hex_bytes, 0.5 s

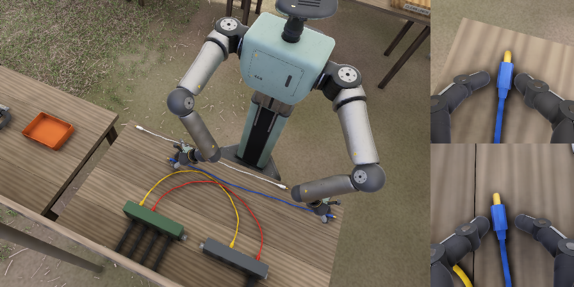R -127 1283 651, -60 76 25, 37 -2 93, 26, tips 0 -23 145, 23 103 129, 0 21 146, -23 103 129. L 614 1286 386, 66 74 -13, -21 0 -98, 25, tips 0 22 145, 23 -103 129, 0 -21 146, -23 -103 129. Base. Camera 2148, 5 86 50, 100 -6 0

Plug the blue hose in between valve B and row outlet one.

7DB8068598017F180FCE08008147FF8008008008008008008008008007D680584D800800800CDE8007F980C800800800800800800800800800800800800
